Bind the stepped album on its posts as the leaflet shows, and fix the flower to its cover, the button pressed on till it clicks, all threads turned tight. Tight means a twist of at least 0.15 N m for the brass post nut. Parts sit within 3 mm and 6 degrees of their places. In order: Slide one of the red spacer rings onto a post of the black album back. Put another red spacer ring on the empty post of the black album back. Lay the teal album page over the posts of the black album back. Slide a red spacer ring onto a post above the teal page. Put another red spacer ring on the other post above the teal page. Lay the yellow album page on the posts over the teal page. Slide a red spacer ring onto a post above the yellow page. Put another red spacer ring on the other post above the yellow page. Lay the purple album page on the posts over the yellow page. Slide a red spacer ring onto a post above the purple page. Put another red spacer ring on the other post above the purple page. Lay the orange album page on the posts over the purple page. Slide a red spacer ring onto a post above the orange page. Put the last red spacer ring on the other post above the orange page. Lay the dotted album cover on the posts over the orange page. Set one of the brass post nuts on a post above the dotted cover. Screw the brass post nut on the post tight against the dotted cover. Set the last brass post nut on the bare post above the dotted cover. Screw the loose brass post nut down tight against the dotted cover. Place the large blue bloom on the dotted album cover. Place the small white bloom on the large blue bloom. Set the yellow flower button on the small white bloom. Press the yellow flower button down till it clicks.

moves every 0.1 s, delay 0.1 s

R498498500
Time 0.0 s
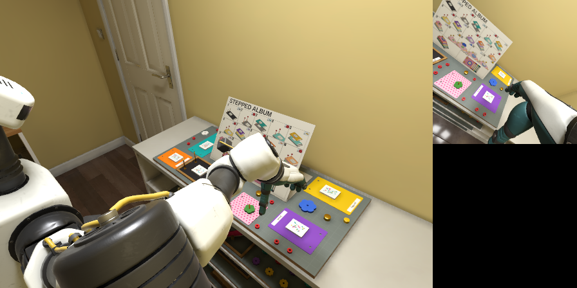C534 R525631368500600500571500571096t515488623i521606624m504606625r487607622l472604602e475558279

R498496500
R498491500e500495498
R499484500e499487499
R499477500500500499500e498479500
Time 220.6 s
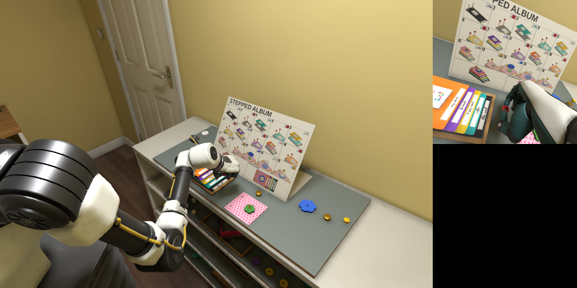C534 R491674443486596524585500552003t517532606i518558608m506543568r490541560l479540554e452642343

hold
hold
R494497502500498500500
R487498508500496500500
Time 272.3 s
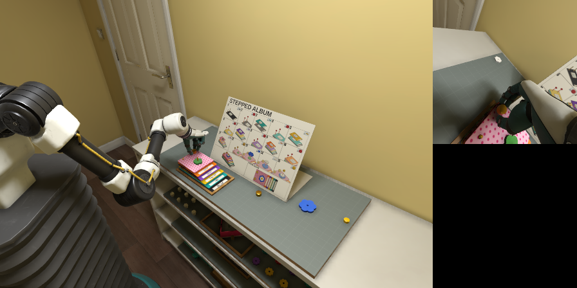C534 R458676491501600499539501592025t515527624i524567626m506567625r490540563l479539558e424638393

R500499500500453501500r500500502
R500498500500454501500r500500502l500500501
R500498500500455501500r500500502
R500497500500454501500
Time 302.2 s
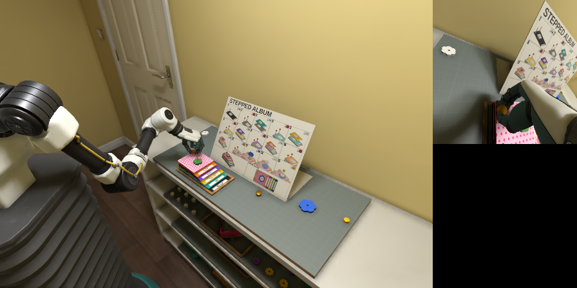C534 R458677491499600501600501504012t515532624i524560626m505559625r490542556l478542551e406638416

R499498500499556500500
R499498500499554500500
R498498500499553500500
R498498499499543500500
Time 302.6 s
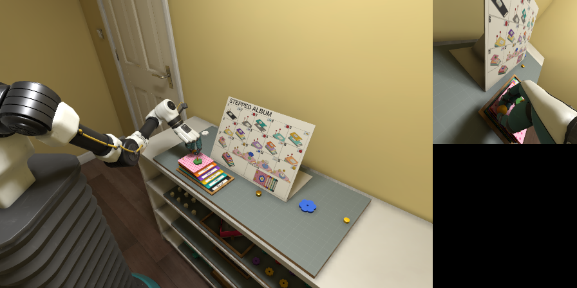C534 R458677491500600501575501433012t515532624i524559625m505559624r490542556l478542551e407624436

R498497498499523501500
R498497498499507501500
hold
hold
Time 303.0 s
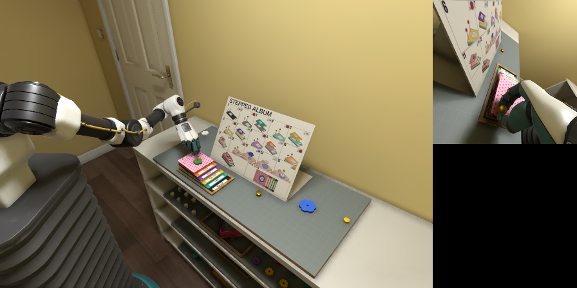C534 R458677491500600500552500414012t515532624i524559625m505559624r490542556l478542551e408619441

hold
hold
hold
R499497499500497500500t502513496i498492497m500494497r500501500
R499496499501490500500t500501500i500499500m500499500r500501500
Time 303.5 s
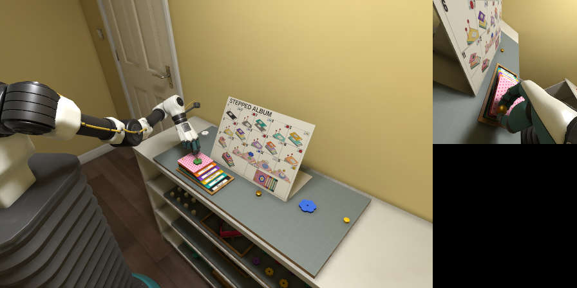C534 R458677491500600500552500415012t515532624i524559625m505559624r490542556l478542551e408619442

R499496499501474500500t500498500i500502500m500502500r500499500
R499496499500458500500t500497500i500504500m500504500r500499500
R499497499500449500500t499496500i500506500m500506500r500499502l500499501
R499498499500446500500t499496500i500506499m501506500l501498503
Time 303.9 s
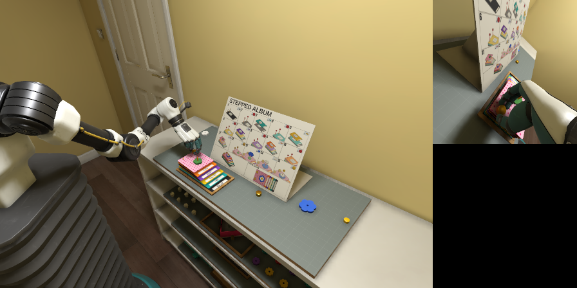C534 R458676491499600500588501453021t515528624i524564626m505563625r490541557l478542551e405631428

R499499499500446500500t500498500i500503499r500499506l501497504
R499499499500446500500i500501500r500499504l501499505
R500498500501446500500t500501500
R499498500501445500500r500500502l500499502
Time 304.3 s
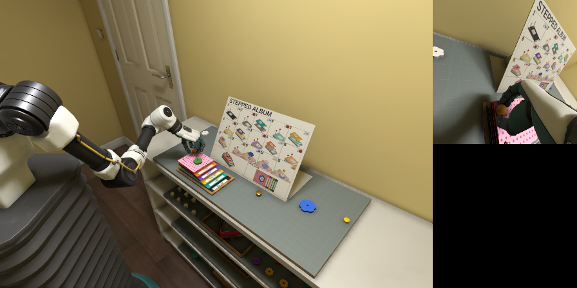C534 R458676491499600499598501519026t515526624i524568625m506567625r490540562l479539556e407639413

R499498499501445500500l500500502
R499498499500446500500r500500502
R499498500500446500500r500500502l500500502
R499499500500447501500r500500502
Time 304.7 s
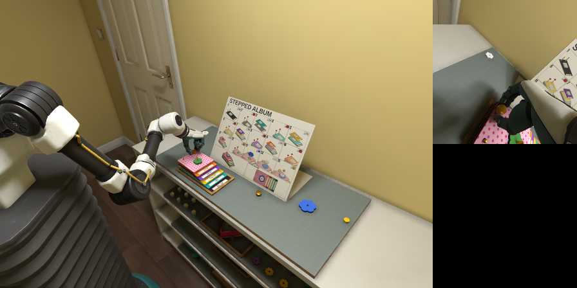C534 R458676491501600499556500583026t515527624i524567626m506567625r490540564l479539558e419640396

R499499500500450501500r500500502
R500498500500454501500
R500498500500454501500
R500498500500454501500
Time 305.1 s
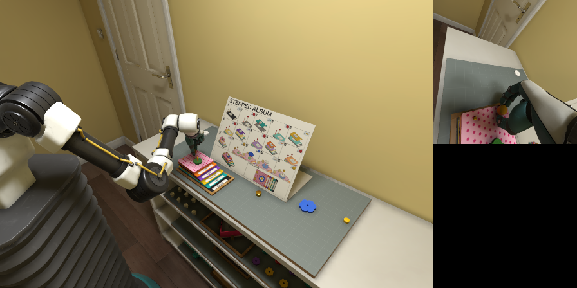C534 R458676491501600499489501599026t515527624i524567626m506567625r490540566l478539560e435632391

R500498500500454501500
R500498500500453501500
R499498500500452501500
R499497500500454501500
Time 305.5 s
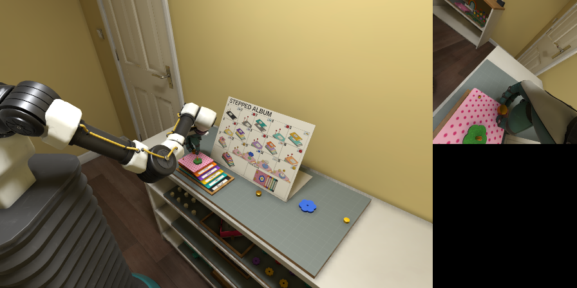C534 R458676491501600500429501570026t515527624i524567626m506567625r490540566l478539560e441625403

R499497500499458500500
R498497500499463500500
R497497499499476500500
hold
